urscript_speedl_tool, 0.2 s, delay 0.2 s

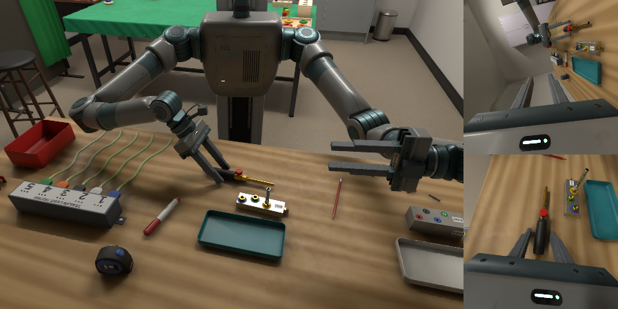R -32 618 670, 58 79 -19, -31 0 -95, 50. L 221 405 490, -98 8 18, 5 99 -15, 40. Camera 1435, 0 63 78, 100 0 0

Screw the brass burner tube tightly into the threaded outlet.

speedl(in_tool([0.059, 0.000, -0.113, 0.00, 0.00, 0.00]), a=5) # right
rq_move(155) # right
speedl(in_tool([0.000, 0.000, -0.001, 0.00, 0.00, 0.00]), a=5) # left
rq_move(176) # left
